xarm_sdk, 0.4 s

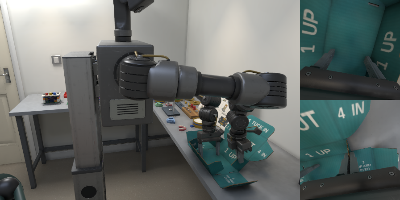R 560 -109 69, 22 0 -98, 3 -100 0, 3. L 485 32 17, 1 -24 -97, -100 -2 0, 83. Base. Camera 0 -820 624, 18 93 -32, 98 -19 0
right.set_servo_cartesian([560.3, -109.3, 69.3, 179.7, -12.7, 1.8])
right.set_gripper_position(23)
left.set_servo_cartesian([485.3, 32.3, 16.6, -180.0, -14.0, -88.6])
left.set_gripper_position(645)
base.move(0.0, 0.0, 0.0)

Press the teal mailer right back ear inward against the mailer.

right.set_servo_cartesian([535.9, -108.1, 59.8, 180.1, -18.0, 2.2])
right.set_gripper_position(36)
left.set_servo_cartesian([485.8, 32.5, 6.0, -180.0, -14.1, -88.3])
left.set_gripper_position(646)
